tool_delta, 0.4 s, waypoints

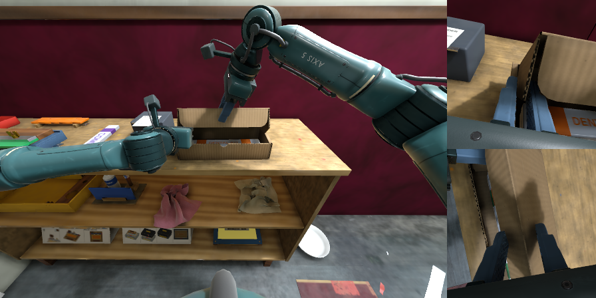R -3 157 416, -35 89 29, -3 -32 95, 35. L -133 215 421, 3 29 96, 100 3 -4, 13. Base. Head 0 34. Camera 297, 0 56 83, 100 0 0

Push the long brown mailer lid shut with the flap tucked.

R498501504499500500499 L495501485499500500501 B500500500 E499500
